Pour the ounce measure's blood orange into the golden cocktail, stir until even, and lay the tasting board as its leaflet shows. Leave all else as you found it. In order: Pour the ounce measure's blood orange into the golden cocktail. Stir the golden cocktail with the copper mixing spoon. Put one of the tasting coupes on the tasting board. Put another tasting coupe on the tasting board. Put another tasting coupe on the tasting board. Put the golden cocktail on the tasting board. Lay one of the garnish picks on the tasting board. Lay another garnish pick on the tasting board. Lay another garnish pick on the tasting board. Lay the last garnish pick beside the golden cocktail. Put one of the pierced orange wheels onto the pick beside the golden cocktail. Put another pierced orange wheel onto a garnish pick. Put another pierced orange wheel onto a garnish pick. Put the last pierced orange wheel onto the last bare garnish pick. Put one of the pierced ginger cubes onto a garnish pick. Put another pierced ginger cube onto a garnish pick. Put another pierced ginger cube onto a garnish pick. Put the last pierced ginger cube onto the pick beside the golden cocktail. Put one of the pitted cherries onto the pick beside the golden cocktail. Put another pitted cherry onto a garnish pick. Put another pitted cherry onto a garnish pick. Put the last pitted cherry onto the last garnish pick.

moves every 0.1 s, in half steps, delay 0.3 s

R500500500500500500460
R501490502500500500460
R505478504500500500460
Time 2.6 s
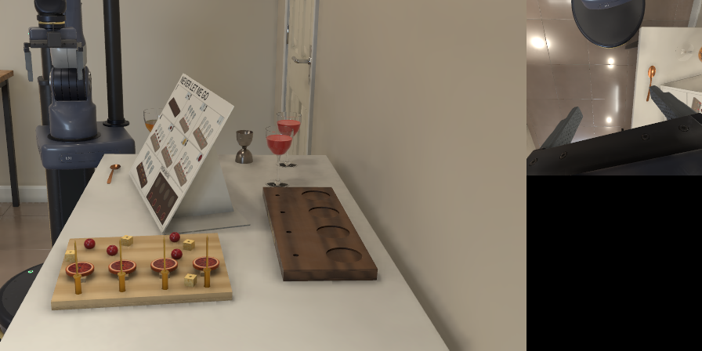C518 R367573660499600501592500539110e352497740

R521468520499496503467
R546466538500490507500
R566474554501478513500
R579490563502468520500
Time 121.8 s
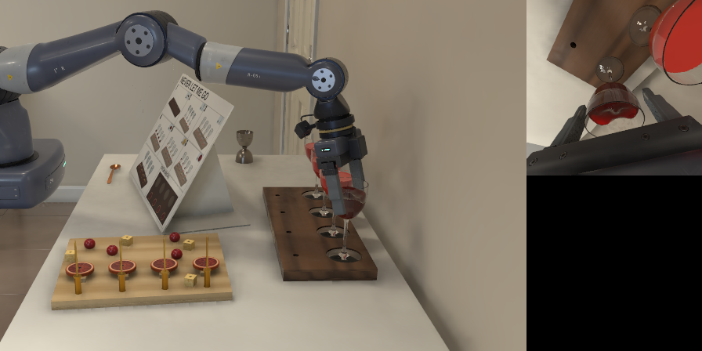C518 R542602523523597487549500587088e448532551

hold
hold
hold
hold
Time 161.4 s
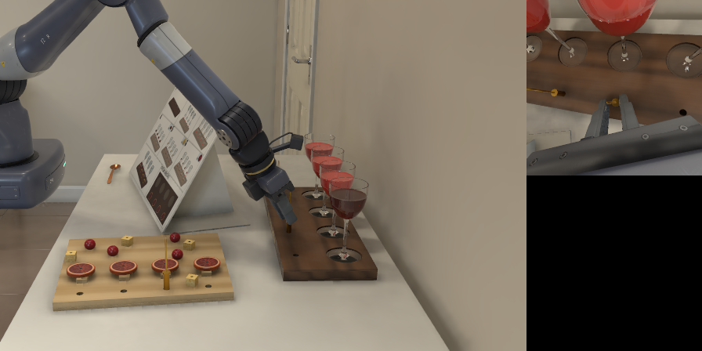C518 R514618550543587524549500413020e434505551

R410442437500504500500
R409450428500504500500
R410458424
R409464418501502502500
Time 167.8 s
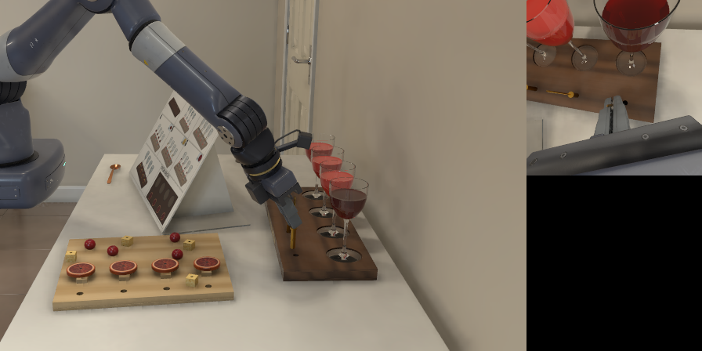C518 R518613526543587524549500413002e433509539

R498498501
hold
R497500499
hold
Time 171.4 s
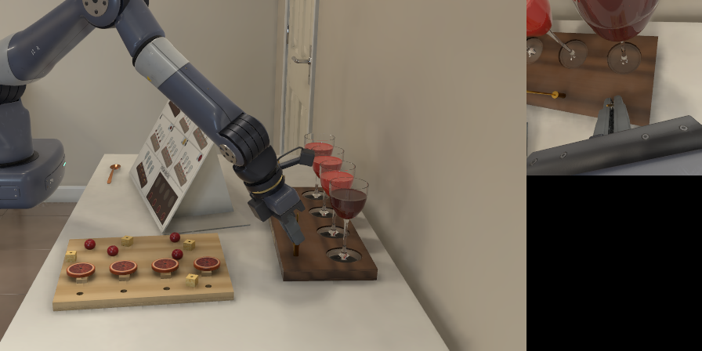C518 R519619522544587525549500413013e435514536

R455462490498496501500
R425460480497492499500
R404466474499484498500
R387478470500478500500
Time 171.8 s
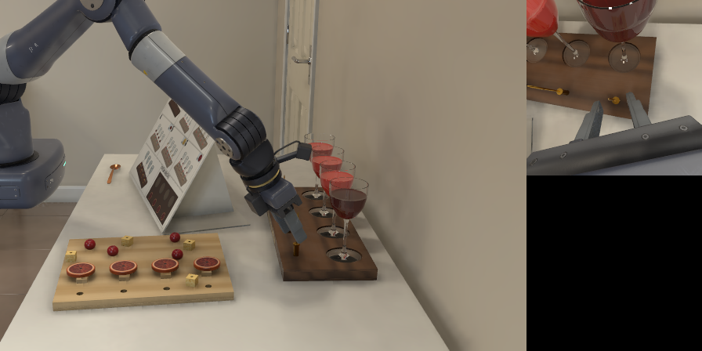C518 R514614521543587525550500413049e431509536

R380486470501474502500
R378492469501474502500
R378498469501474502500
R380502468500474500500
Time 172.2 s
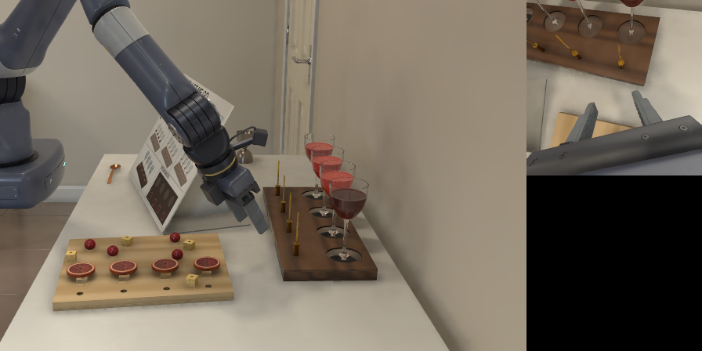C518 R491609515540587531562499422058e420498531

R378506469500472500500
R378508469501472502500
R378514469499472503500
R380516468499474503500
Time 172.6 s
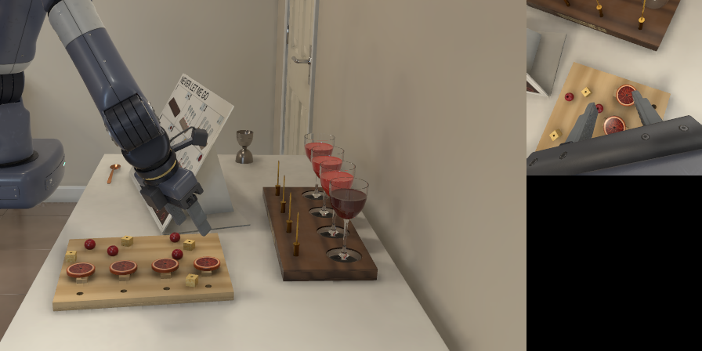C518 R465609509534586538576499435058e408493525

R385518470501474502500
R394522471501476502500
R411526475501482502500
R430528480500488500500
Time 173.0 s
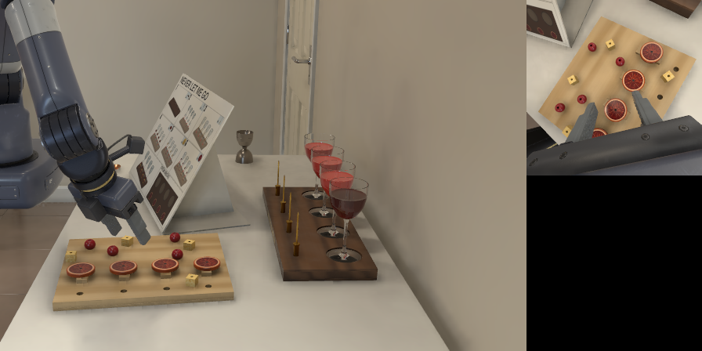C518 R440612503525586544587499451058e398493517

R455526490498494501500
R476520494
R491512499
hold
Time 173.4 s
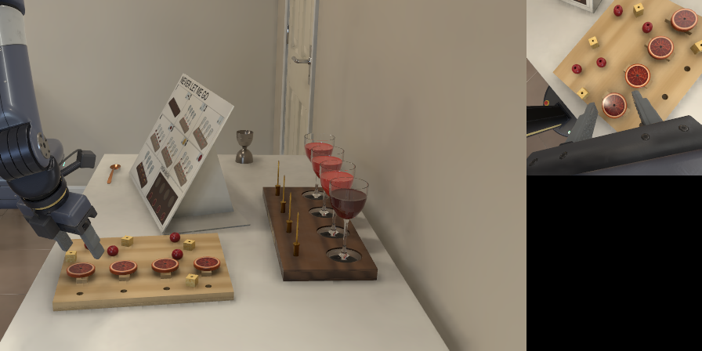C518 R424618499521586546591499459058e392495511

hold
hold
hold
hold
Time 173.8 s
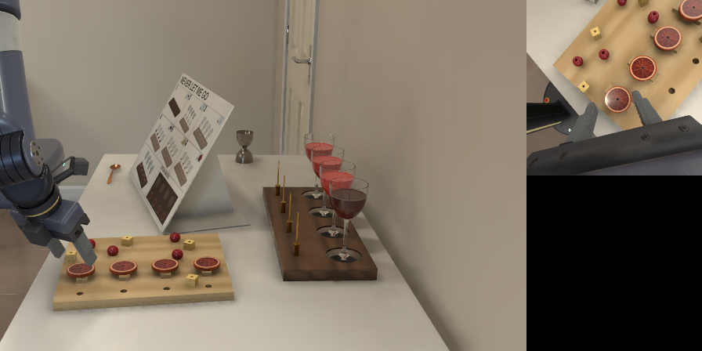C518 R423619498521587546591500459058e392496510

hold
R500500500
hold
R501500502
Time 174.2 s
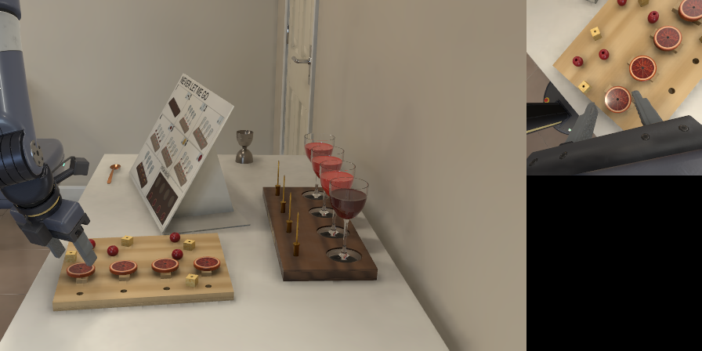C518 R423619498521587545591500459058e392496510

hold
R501500502
R504504505
R507512508
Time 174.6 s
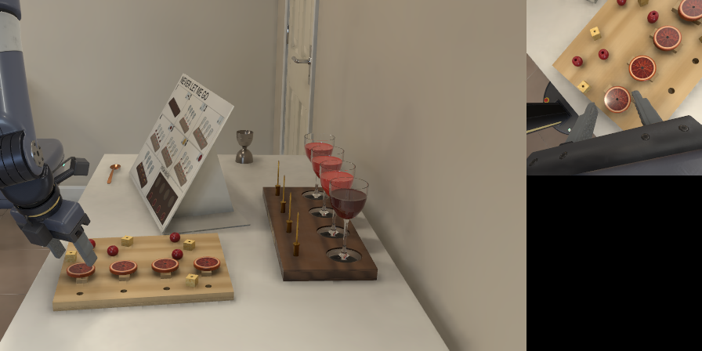C518 R424619498521587545591500459058e392496510

R508522510
R507526508
R504524505
R501516502
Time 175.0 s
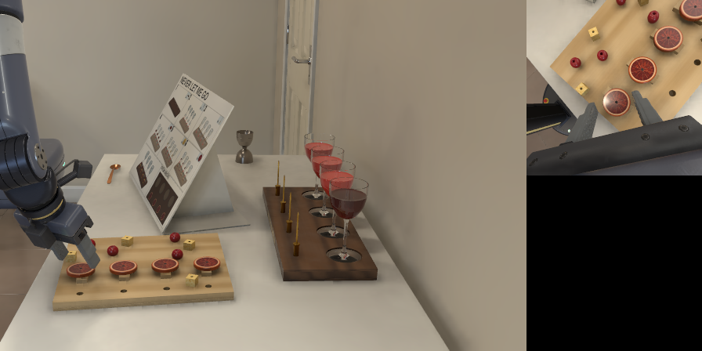C518 R425622499521587545591500459058e394498510

R498508501
hold
hold
hold
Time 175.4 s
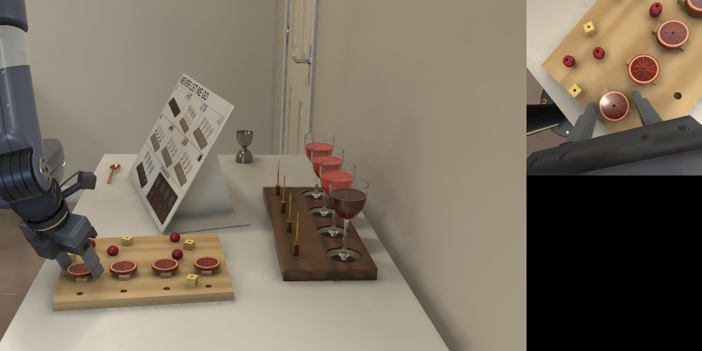C518 R426626500520587546591500459058e395501508

R501500502500500500481
hold
hold
R498498501
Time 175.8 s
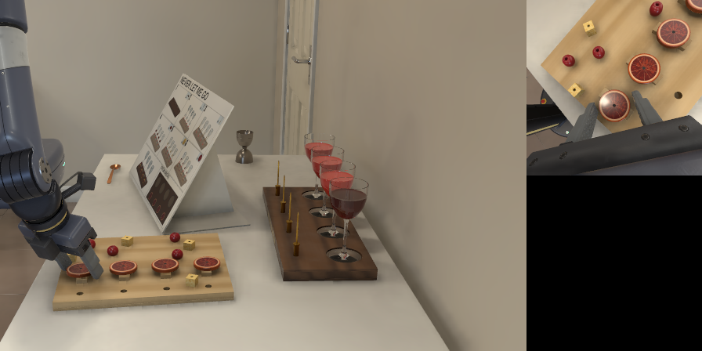C518 R425626500521587546591500459057e395501508

hold
R498496501
R501486502500500500490
R505472502
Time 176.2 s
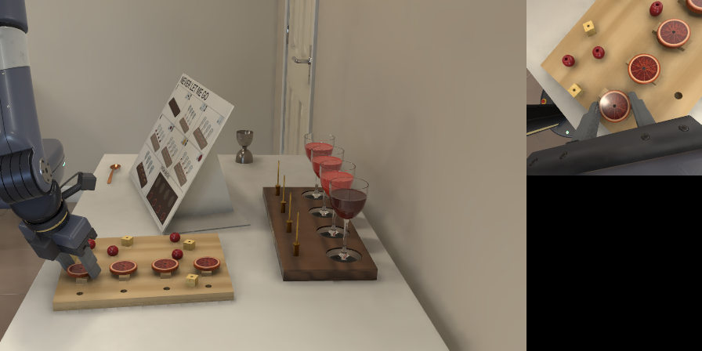C518 R425626500521587546591500459046e395501508

R526454507500502500500
R551442514500506500500
R577440521500514500500
R598446524502522499500
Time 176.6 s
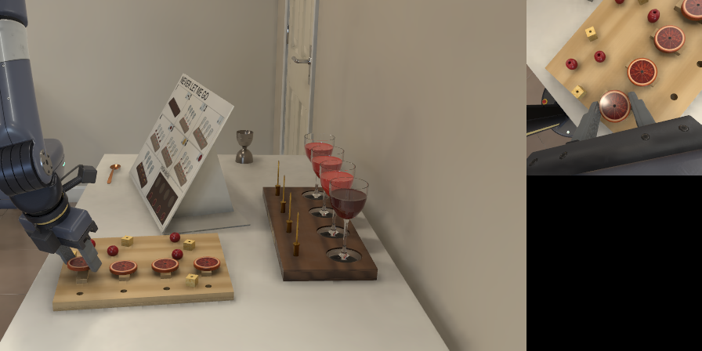C518 R428620500521587545591500459046e395497511

R607454526502524499500
R610462527499526498500
R612468527499528498500
R614470526501528497500
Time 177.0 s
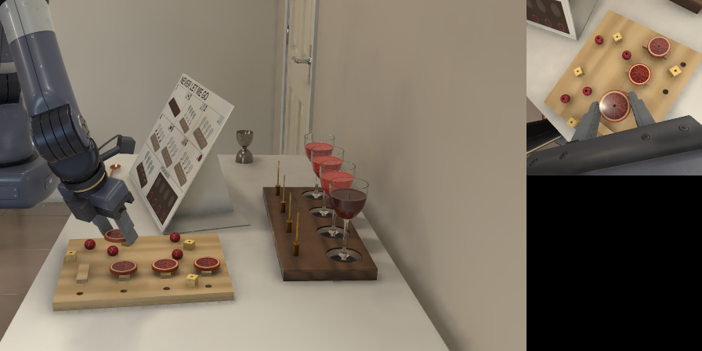C518 R447609505526587542585501447046e401491521

R614474526501526497500
R614478528500526500500
R614482528500528500500
R614486526499528498500
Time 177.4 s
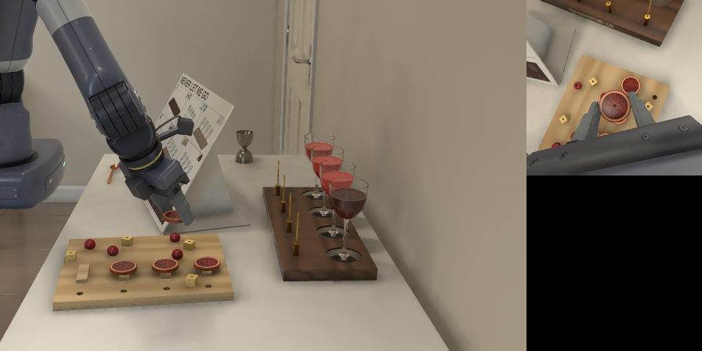C518 R472603510534587536572500431046e409491528

R606492523499526498500
R597496522501522497500
R584502521501518497500
R566510515499512498500
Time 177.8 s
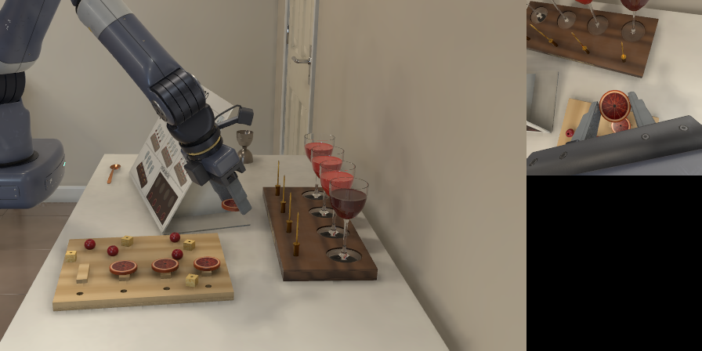C518 R496600515540587529557501418046e418495534

R540514510
R519514505
R505508502
R500502500500502500500
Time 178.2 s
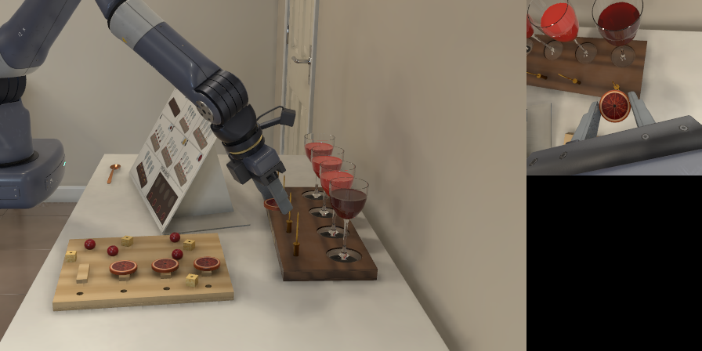C518 R511602519543587525549500413046e426501537

hold
hold
hold
hold
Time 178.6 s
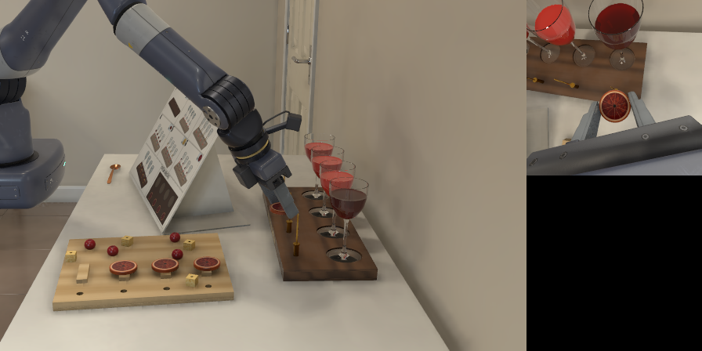C518 R512603519543587525549500413046e427502537

hold
R496498500
hold
hold
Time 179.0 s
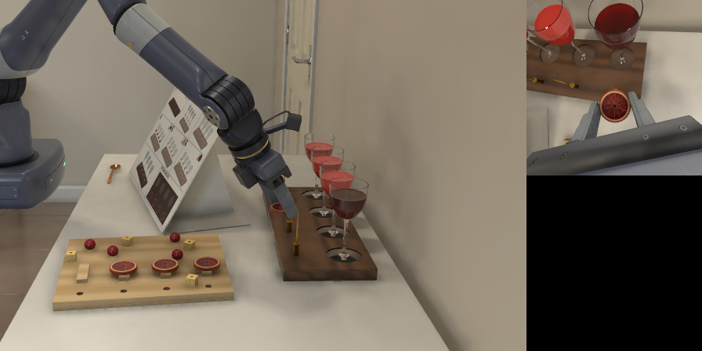C518 R512603519543587525549500413046e427502537

hold
R509500505
R518502512
R526502518
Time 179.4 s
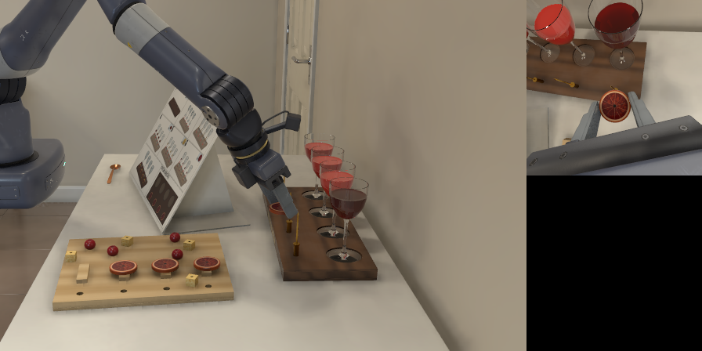C518 R512603519543587525549500413046e427502537

R527500519
R521500515
R512502508
R505502502
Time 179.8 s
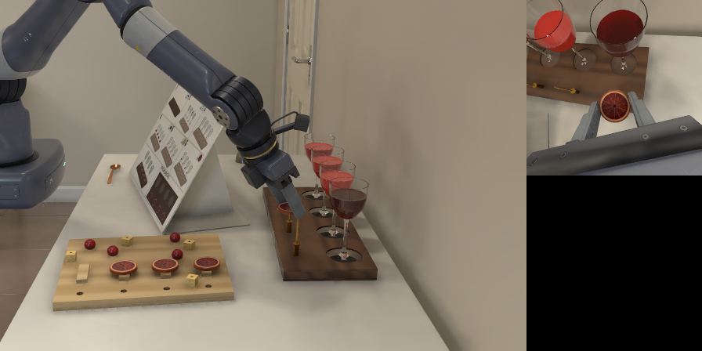C518 R517603522543587524549500413046e429505538

R501506502
R498510501
R496512501
R498508501
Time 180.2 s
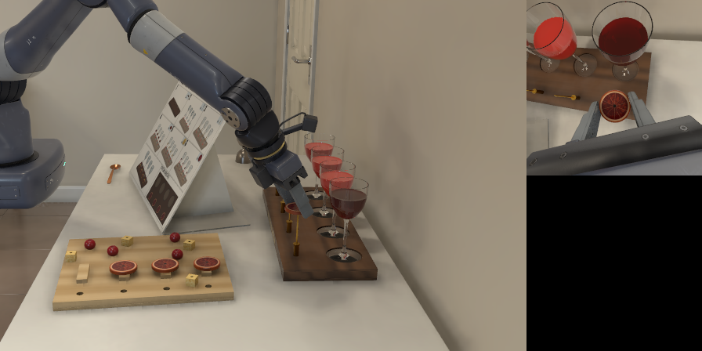C518 R519605523543587524549500413046e431506539

R498502501
hold
hold
R498510501
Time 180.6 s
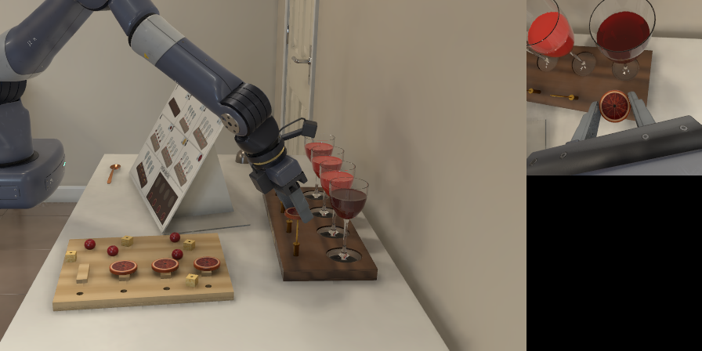C518 R519607523543587524549500413046e431507538

R498522501
R498532501
R497536499
R497542499
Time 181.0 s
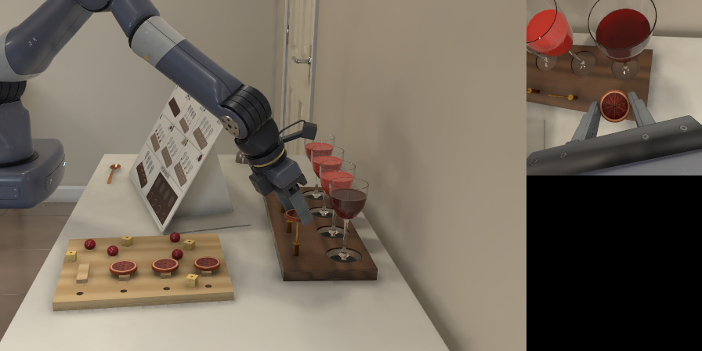C518 R519609523543587525549500413046e432509538

R498540501
R498532501
R498522501
hold
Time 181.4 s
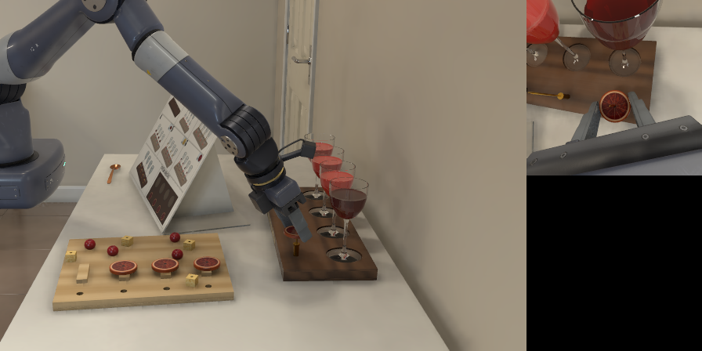C518 R519618523543587525549501413046e435514537

R498502501
R498502501
hold
R498498501
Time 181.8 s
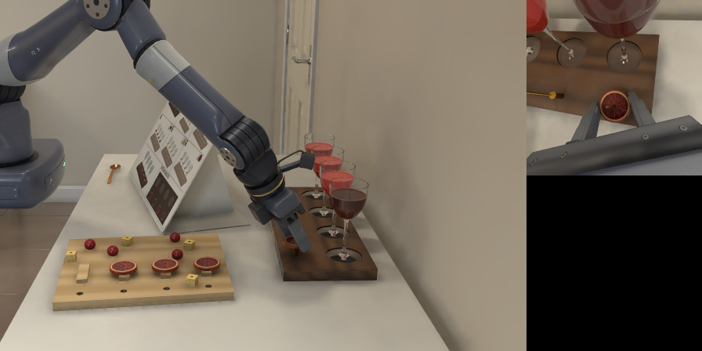C518 R519621523544587524549500413046e436516536

hold
hold
hold
R498500501499500498512
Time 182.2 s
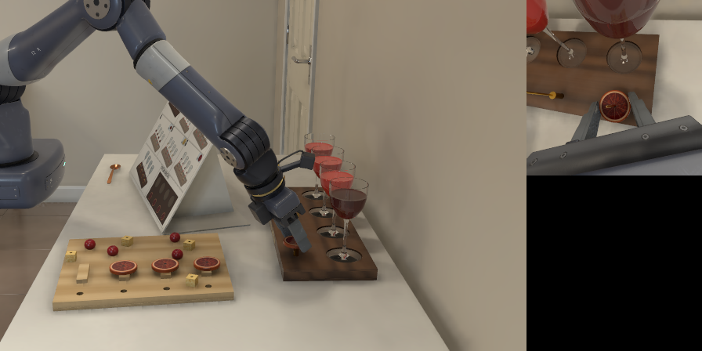C518 R519621523544587525549500413046e436516536

hold
R494488500500500500500
R486472497500498500500
R461460488500494500500
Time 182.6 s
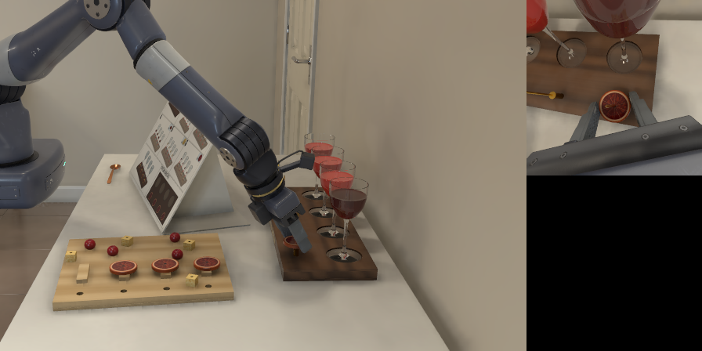C518 R519621523544586524549500413058e436515536

R434458479500488500500
R410462473500480500500
R394474471501474502500
R384484468501470502500
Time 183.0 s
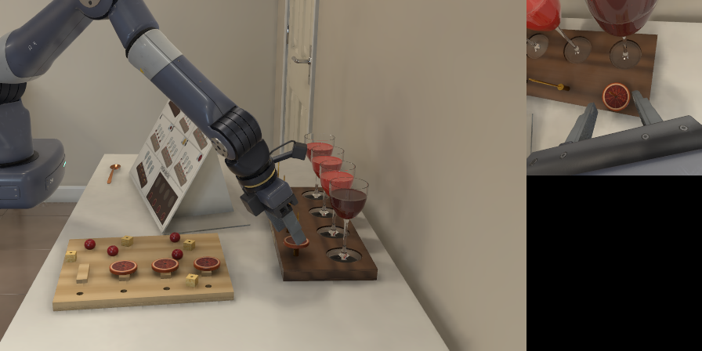C518 R511614520543586526553500415058e430508535

R381490465500470500500
R381498465500470500500
R382504467499468503500
R382508467499468503500
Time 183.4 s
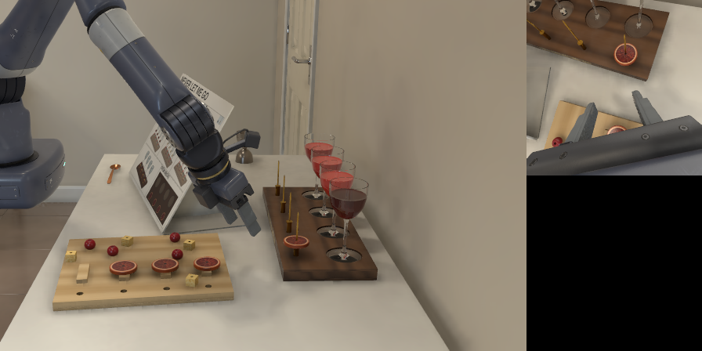C518 R487610514537586534569500428058e419499529

R382512467500468500500
R389518469500470500500
R401520473501474502500
R418524477499480503500
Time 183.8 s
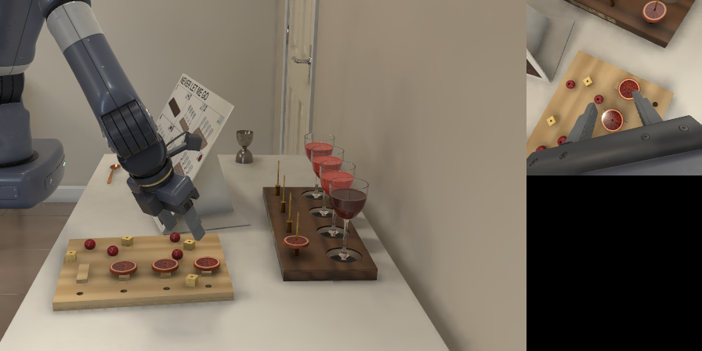C518 R462611507528586542584499445058e409496522

R436528480499486503500
R459526488
R479520495
R491512499500498500500
